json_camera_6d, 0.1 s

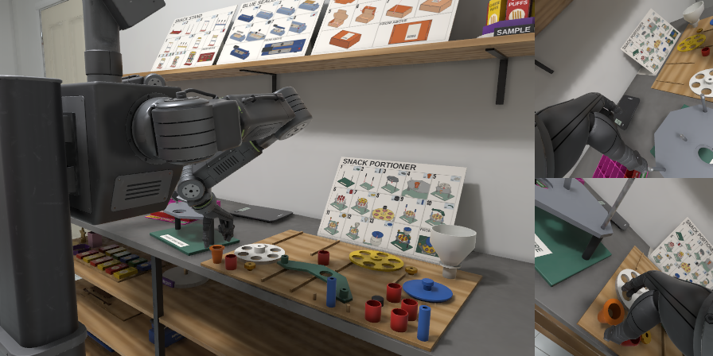R -140 172 1082, -1 99 16, 64 -12 76, 63, tips 13 4 105, 20 82 107, 5 78 105, -9 34 54, -18 33 49. L -268 -128 1304, -1 99 16, -89 7 -46, 54, tips 13 6 104, 12 -85 105, 5 -36 62, -8 -34 55, -18 -32 50. Base. Camera 420, 1 -99 -16
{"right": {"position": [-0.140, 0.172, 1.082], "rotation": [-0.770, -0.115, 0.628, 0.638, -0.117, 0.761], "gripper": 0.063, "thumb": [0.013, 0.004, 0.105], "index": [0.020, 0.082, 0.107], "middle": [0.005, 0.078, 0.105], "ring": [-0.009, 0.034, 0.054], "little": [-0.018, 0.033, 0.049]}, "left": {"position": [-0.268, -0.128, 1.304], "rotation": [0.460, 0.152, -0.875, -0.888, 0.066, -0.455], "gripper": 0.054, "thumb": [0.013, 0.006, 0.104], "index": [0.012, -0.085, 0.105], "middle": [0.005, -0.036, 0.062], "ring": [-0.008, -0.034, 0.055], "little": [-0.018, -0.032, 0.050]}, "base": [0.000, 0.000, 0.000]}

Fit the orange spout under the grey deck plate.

{"right": {"position": [-0.139, 0.178, 1.083], "rotation": [-0.770, -0.107, 0.629, 0.638, -0.121, 0.760], "gripper": 0.056, "thumb": [0.013, 0.005, 0.104], "index": [0.020, 0.082, 0.106], "middle": [0.005, 0.074, 0.105], "ring": [-0.009, 0.034, 0.055], "little": [-0.018, 0.033, 0.050]}, "left": {"position": [-0.268, -0.128, 1.304], "rotation": [0.460, 0.151, -0.875, -0.888, 0.066, -0.455], "gripper": 0.054, "thumb": [0.013, 0.006, 0.104], "index": [0.012, -0.085, 0.105], "middle": [0.005, -0.036, 0.061], "ring": [-0.008, -0.034, 0.055], "little": [-0.018, -0.033, 0.050]}, "base": [0.000, 0.000, 0.000]}
